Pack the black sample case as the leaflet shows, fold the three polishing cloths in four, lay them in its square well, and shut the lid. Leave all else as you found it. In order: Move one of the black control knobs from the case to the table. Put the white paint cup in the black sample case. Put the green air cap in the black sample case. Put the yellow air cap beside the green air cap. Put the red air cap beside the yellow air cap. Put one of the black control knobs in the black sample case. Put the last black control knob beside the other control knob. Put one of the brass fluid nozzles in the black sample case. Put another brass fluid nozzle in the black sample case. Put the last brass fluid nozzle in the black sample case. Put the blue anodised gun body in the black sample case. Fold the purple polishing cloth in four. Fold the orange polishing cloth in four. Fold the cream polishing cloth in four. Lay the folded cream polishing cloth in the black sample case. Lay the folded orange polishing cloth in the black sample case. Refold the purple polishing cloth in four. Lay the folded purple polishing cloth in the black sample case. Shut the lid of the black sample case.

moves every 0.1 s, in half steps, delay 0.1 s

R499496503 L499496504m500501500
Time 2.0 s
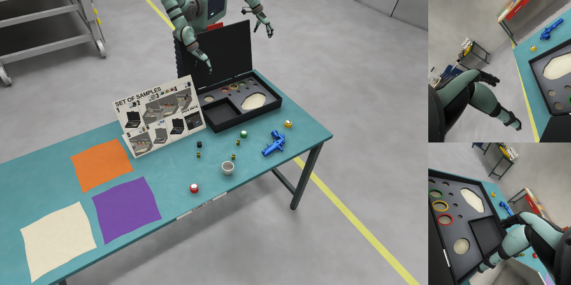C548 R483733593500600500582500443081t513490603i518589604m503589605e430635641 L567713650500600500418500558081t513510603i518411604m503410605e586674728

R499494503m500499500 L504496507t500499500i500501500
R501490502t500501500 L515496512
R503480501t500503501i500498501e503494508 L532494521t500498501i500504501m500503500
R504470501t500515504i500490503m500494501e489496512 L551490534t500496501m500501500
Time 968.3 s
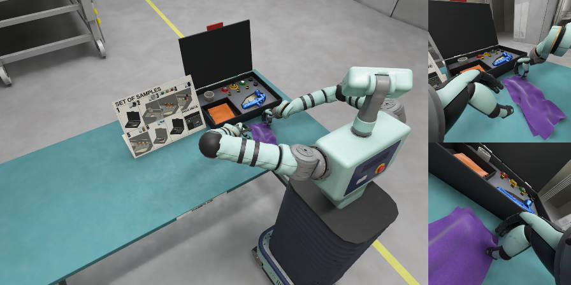C548 R570790547486599497468499595036t513515604i518564606m503564606e656727535 L540763499563577512520499402040t512487604i518434605m503434605e497687415

R502498499502500499500
R502500499504500501500
R501500497
hold
R502502499
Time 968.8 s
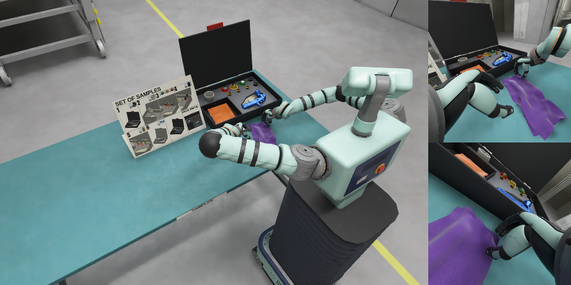C548 R570790547486599499468497595036t513515604i518564606m503563605e655727534 L540763499563577512520499402040t512487604i518434605m503434605e497687415

Rt500501501i500497500m501498500
R503502497t500503500
R503502495t501509499i500493499m500496499
R503502495t501515497i499490498m500494499
R504502494t501516496i499490497m500494498
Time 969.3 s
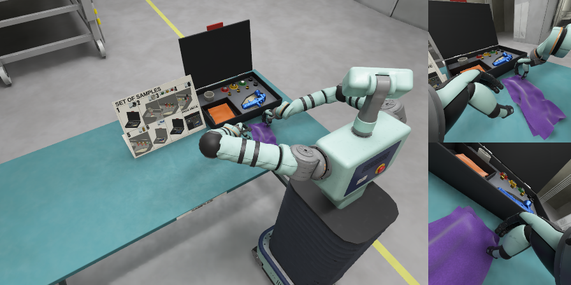C548 R570790546486599498467497595032t513517604i518561606m504562605e655727534 L540763499563577512520499402040t512487604i518434605m503434605e497687415

R504500494t501515496i500490498m500493499
R504500494t501511497i500492498m500494499
R504500494
R504500494t500505499i500495499m500496500
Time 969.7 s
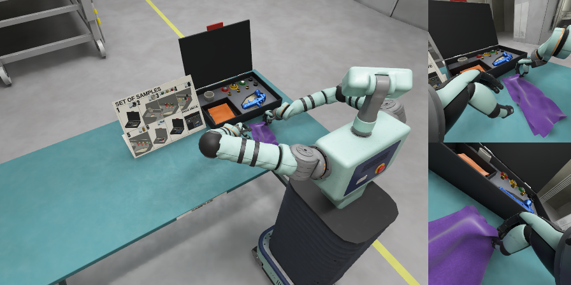C548 R570791545486599499468497595003t514535600i517548603m504553603e656728534 L539763499563577512520499402040t512487604i518434605m503434605e497687415

R504500494t500506498m500496500
R502502493i500494498
R502502493t501507498i499493498m500497500
R504502492i499492498m500497500
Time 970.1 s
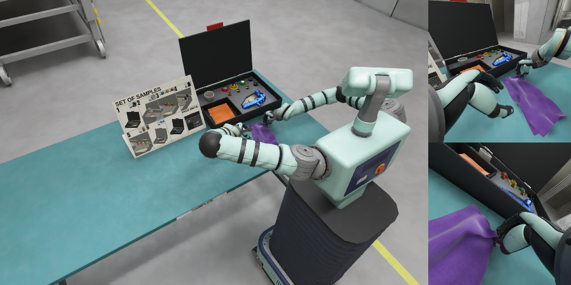C548 R570791544486599499468496595000t514536601i518548603m504549603e656728534 L540763499563577512520499402040t512487604i518434605m503434605e497687415

R504502494t501508497
R504502494500500500500t501509497i500491497m500497500
R504502494
Ri500491497
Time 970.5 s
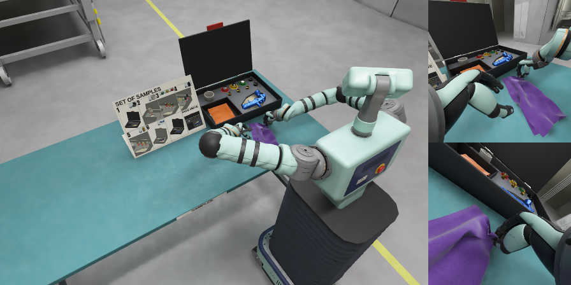C548 R571791543486599499468496595000t513536601i517548604m504547603e656728534 L540763499563577512520499402040t512487604i518434605m503434605e497687415

Rt501510496i499490496m500497499
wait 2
R504494499
R504492499
R503488497m500497500
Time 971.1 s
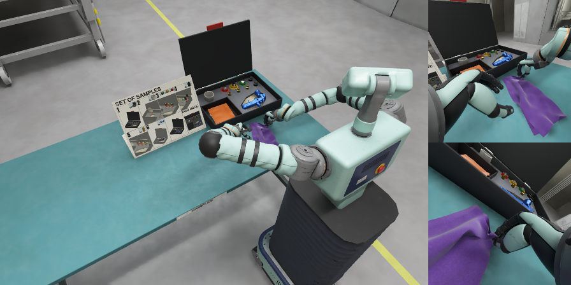C548 R571790543486599499468496595000t513537602i517548604m504546603e656728534 L539763499563577512520499402040t512487604i518434605m503434605e497687415

R503482497t501505499i500493498m500499501
R503480495t500501500i500496499m500501501
R503478495i500495499
R503476495m500499500
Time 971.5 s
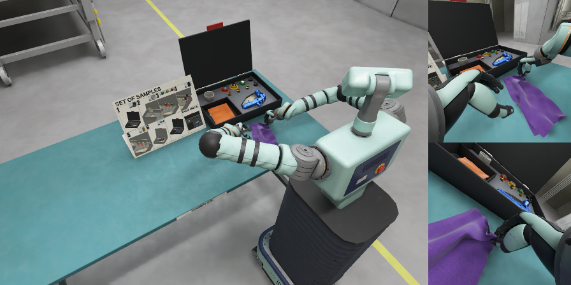C548 R571787542486599499468496595000t513536602i517547605m504547604e657727535 L540763499563577512520499402040t512487604i518434605m503434605e497687415

R502476493
R503480495
R503482495t501503499
R503486495
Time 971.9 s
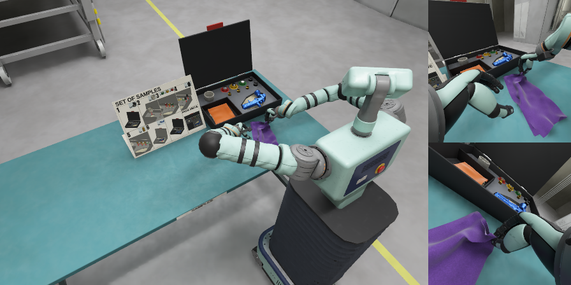C548 R571783541486599499468496595000t513535603i517547605m504546604e657725535 L539763499563577512520499402040t512487604i518434605m503434605e497687415

R503490497
hold
hold
hold
R504482492500498500500 L502494499501500497500
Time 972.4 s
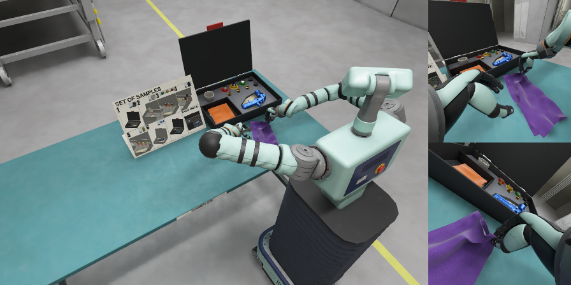C548 R571782541486599499468496595000t513535603i517547605m504546604e657725536 L540763499563577512520499402040t512487604i518434605m503434605e497687415

R504466488501496502500 L502490499501498497500
R504462486499496503500 L501488497501498497500
R504460488498496501500e503476508 L501488497503498495500
R504462488500496500500e503474508 L502490499503498495500
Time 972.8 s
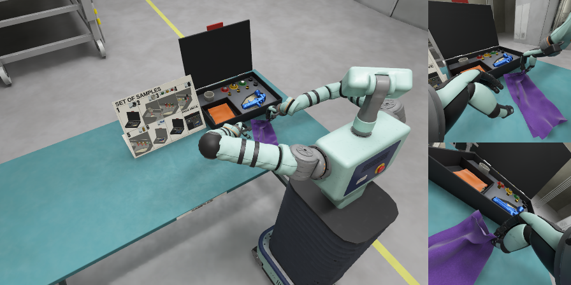C548 R571776539485599498466496594000t513535603i517547605m504546604e658722537 L539762499564575513521500402040t512487604i518434605m503434605e497687414

R504462486501494502500 L502490499501498496500
R504462488 L502488499501498496500
R506462487498496501500 L502488499503498495500
R504458488498494501500 L503486501503498495500
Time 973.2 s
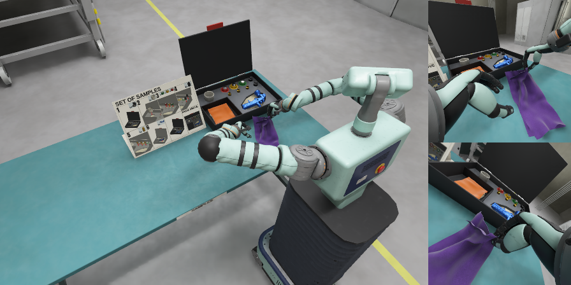C548 R572768536484599498462496593000t513535603i517547605m504546604e659717538 L539760499567573515522500403040t512487604i518434605m503434605e497688412

R503458489498492501500 L503486501501498496500t500501500i500499500
R504458488498492501500 L503486501501496497500
R505456490500492500500 L503484503501496497500m500499500
R503456491500492500500 L503484503501498496500
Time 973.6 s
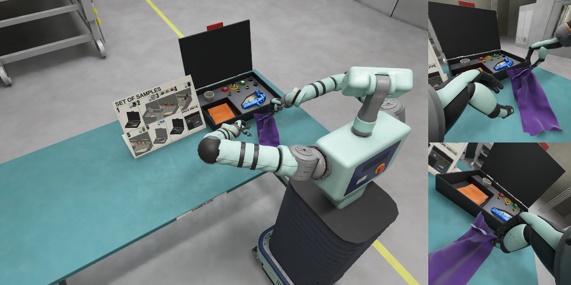C548 R572761534484599496458497591000t513535603i517547605m504546604e661712539 L539758500569571517524500403041t512487604i518434605m503434605e497688410

R503456491498492501500 L501484502503498495500t501501500i500499500m500499500
R504456488498492501500 L501484502503496495500
R503456489498494501500 L503484503501496496500t500501500i500499500m500499500
R503458489500494500500 L503484503501498496500t500501500
